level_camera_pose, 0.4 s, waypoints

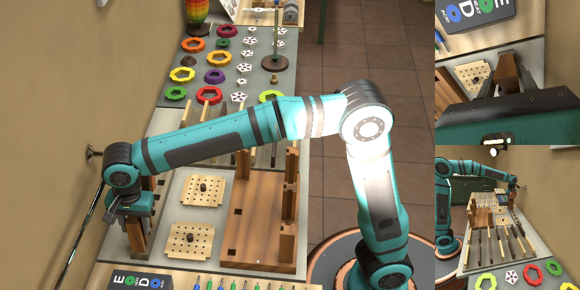R -257 1021 842, 0 100 0, -99 0 15, 47. Camera 1928, -3 66 75, 100 5 0
R436755460500600500401500515047

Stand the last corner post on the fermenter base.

R436755460500600500401500515026
